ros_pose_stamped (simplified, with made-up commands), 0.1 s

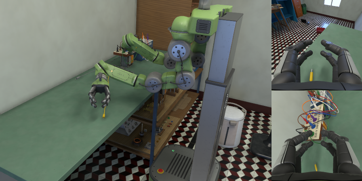R 589 -170 190, 44 -75 -50, -85 -17 -50, 22, tips 18 -19 147, 18 19 147, -18 19 147, -18 -19 147. L 372 509 118, -46 79 -39, 86 51 1, 22, tips 18 19 147, 18 -19 147, -18 -19 147, -18 19 147. Base. Camera -295 1411 742, 41 -80 -44, -88 -47 3
right_pose: {position: {x: 0.5891, y: -0.1705, z: 0.1899}, orientation: {x: 0.588, y: -0.636, z: 0.488, w: 0.107}}
right_gripper: {position: 0.0218}
right_thumb: {thumb_x: 0.0184, thumb_y: -0.0188, thumb_z: 0.1466}
right_index: {index_x: 0.0184, index_y: 0.0190, index_z: 0.1466}
right_middle: {middle_x: -0.0184, middle_y: 0.0192, middle_z: 0.1468}
right_ring: {ring_x: -0.0184, ring_y: -0.0188, ring_z: 0.1469}
left_pose: {position: {x: 0.3720, y: 0.5087, z: 0.1177}, orientation: {x: -0.411, y: -0.726, z: -0.277, w: 0.476}}
left_gripper: {position: 0.0219}
left_thumb: {thumb_x: 0.0183, thumb_y: 0.0185, thumb_z: 0.1466}
left_index: {index_x: 0.0184, index_y: -0.0193, index_z: 0.1470}
left_middle: {middle_x: -0.0184, middle_y: -0.0194, middle_z: 0.1468}
left_ring: {ring_x: -0.0184, ring_y: 0.0192, ring_z: 0.1468}
base: {forward: 0.0000, left: 0.0000, turn_left: 0.000}

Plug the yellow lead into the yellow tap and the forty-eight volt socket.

right_pose: {position: {x: 0.6171, y: -0.1323, z: 0.1513}, orientation: {x: 0.646, y: -0.543, z: 0.516, w: 0.147}}
right_index: {index_x: 0.0184, index_y: 0.0191, index_z: 0.1466}
right_middle: {middle_x: -0.0184, middle_y: 0.0191, middle_z: 0.1469}
right_ring: {ring_x: -0.0184, ring_y: -0.0189, ring_z: 0.1468}
left_pose: {position: {x: 0.3663, y: 0.5032, z: 0.1057}, orientation: {x: -0.403, y: -0.726, z: -0.283, w: 0.480}}
left_gripper: {position: 0.0217}
left_thumb: {thumb_x: 0.0183, thumb_y: 0.0183, thumb_z: 0.1469}
left_index: {index_x: 0.0184, index_y: -0.0189, index_z: 0.1469}
left_middle: {middle_x: -0.0184, middle_y: -0.0200, middle_z: 0.1467}
left_ring: {ring_x: -0.0184, ring_y: 0.0198, ring_z: 0.1467}
base: {forward: 0.0000, left: -0.0002, turn_left: 0.000}
